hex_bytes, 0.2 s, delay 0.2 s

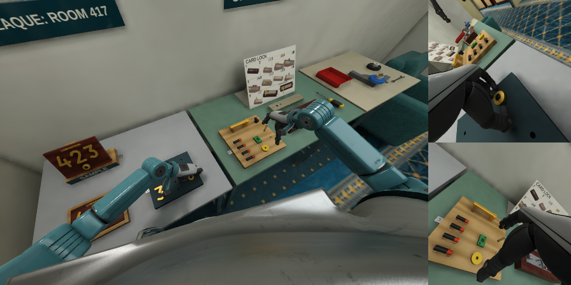R 247 486 393, 0 100 0, -25 0 97, 96, tips 15 -12 123, 21 106 124, 4 106 125. L -109 658 247, 0 100 0, -88 0 -48, 24, tips 16 -20 107, 16 -74 107, 7 -44 74. Base. Camera 675, 0 82 57, 100 0 0

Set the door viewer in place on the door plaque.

800800800800800800000800800800800800800800800800800800800800800800CAE80D7DB7F380F83E801800800800800800800
